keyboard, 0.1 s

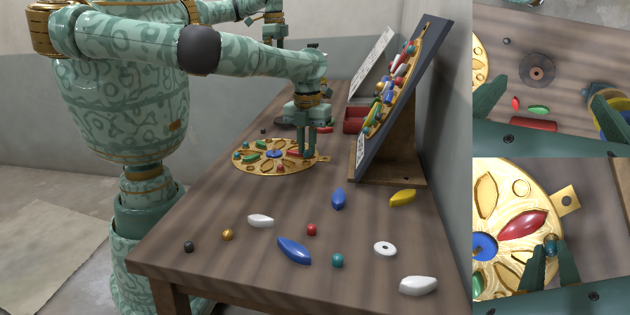R 156 344 789, 0 100 -1, 83 0 -56, 17. L 122 167 1165, 1 100 0, 40 0 92, 110. Base. Camera 388, -3 41 91, 100 8 0

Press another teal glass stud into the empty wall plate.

R> x9
